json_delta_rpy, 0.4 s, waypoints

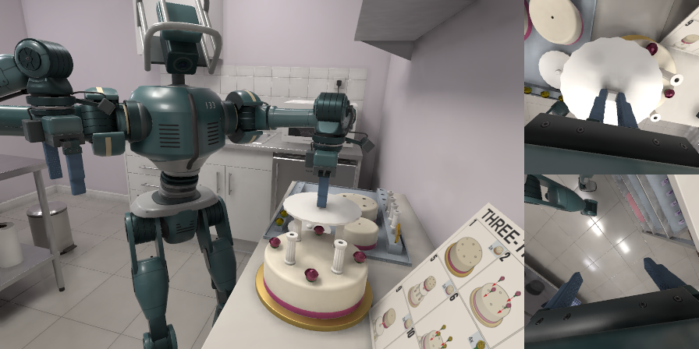R 301 -307 253, 0 0 -100, 96 29 0, 110. L 487 180 185, 0 0 -100, 67 -74 0, 19. Base. Camera 927 -282 438, -79 53 -30, 54 84 4

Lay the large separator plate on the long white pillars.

{"right": {"position": {"x": 0.3, "y": -0.5, "z": -0.3}}, "left": {"position": {"x": 35.3, "y": -39.7, "z": 0.4}, "rotation": {"roll": 0.8, "pitch": 0.9, "yaw": 0.0}, "grip": 0.10}, "base": {"forward": 0.2, "left": -0.1, "turn_left": 0.0}}
